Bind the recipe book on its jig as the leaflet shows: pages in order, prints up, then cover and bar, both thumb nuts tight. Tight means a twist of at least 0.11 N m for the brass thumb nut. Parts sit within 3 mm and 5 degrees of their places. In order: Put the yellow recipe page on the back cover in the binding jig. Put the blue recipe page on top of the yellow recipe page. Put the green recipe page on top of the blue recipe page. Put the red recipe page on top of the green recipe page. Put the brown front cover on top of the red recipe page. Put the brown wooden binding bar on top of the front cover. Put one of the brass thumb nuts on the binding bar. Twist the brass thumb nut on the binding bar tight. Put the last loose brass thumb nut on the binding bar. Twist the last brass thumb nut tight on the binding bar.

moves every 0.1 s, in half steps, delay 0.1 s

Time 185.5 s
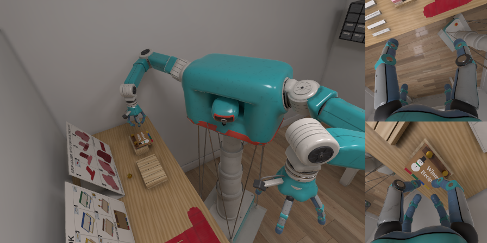C536 R419666484499600499456500590033t500477623i523500623m500523623r477500623e438599554 L552625321501600500419500559126t500573623i573500623m500427623r427500623e619595330

R550458487500502500500e497472495
R532472492e494460489
Re496472493
R504496498
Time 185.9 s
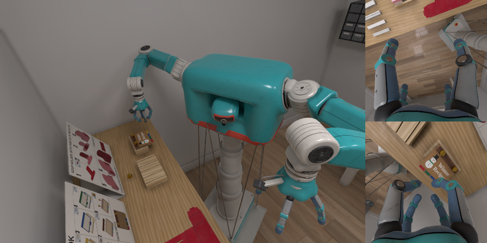C536 R429659481499600499456500590033t500477623i523500623m500523623r477500623e437593553 L552625320500600500419500559126t500573623i573500623m500427623r427500623e619596330

hold
hold
hold
hold
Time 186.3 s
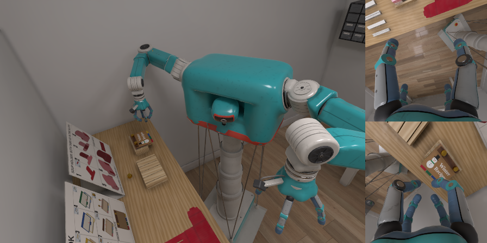C536 R429659481499600499456500590033t500477623i523500623m500523623r477500623e437593553 L552625320501600500419500559126t500573623i573500623m500427623r427500623e619596330

hold
hold
hold
hold
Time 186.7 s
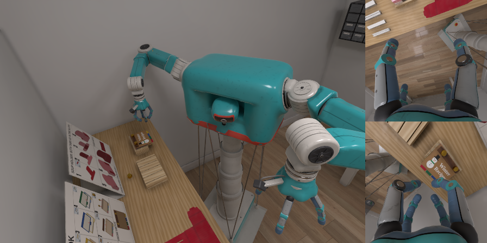C536 R429659481499600499456500590033t500477623i523500623m500523623r477500623e437593553 L552625320501600500419500559126t500573623i573500623m500427623r427500623e619596330

hold
hold
hold
hold
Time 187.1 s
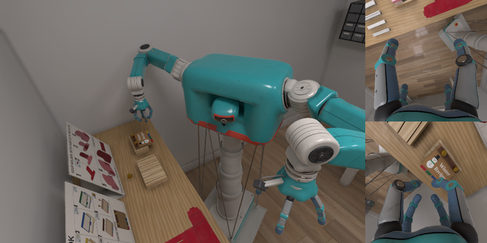C536 R429659481499600499456500590033t500477623i523500623m500523623r477500623e437593553 L552625320501600500419500559126t500573623i573500623m500427623r427500623e619596330

done
